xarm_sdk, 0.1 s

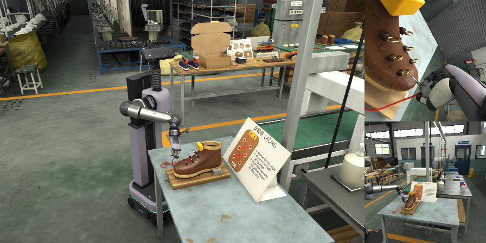R 550 -337 137, -12 -13 -98, 82 -58 -2, 0, tips 15 32 91, 16 43 92, 6 37 58, -8 35 51. Base. Camera 1423 -1220 968, -61 66 -44, 74 68 -1
arm.set_servo_cartesian([549.9, -337.1, 137.1, -179.0, 10.1, 54.9])
arm.set_gripper_position(0)
arm.move_thumb(14.7, 31.6, 90.6)
arm.move_index(16.2, 43.5, 91.6)
arm.move_middle(5.6, 36.8, 57.5)
arm.move_ring(-8.4, 34.6, 50.9)
base.move(0.0, 0.0, 0.0)

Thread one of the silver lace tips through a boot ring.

arm.set_servo_cartesian([555.0, -331.2, 130.1, -179.7, 10.8, 53.9])
arm.move_thumb(15.2, 34.0, 89.3)
arm.move_index(16.6, 41.3, 90.2)
arm.move_middle(5.5, 36.8, 57.7)
arm.move_ring(-8.4, 34.2, 51.2)
base.move(-0.1, -0.1, 0.0)
